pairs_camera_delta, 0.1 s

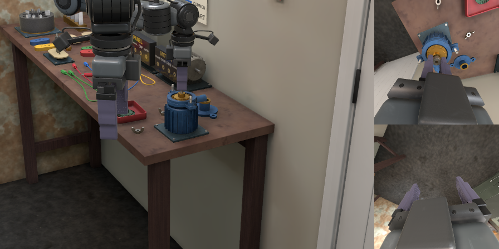R -125 -9 1077, -1 91 42, -8 42 -90, 94. L -15 -116 1799, -2 91 42, 0 -42 91, 20. Base. Camera 1622, 1 -91 -42

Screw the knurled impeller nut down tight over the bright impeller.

R: position x=+0 y=+0 z=+0 | L: position x=-1 y=+3 z=+1 rotation rx=-0.1 ry=+0.1 rz=-0.1 grip=-20 | base forward=+0 left=+0 turn_left=+0.0
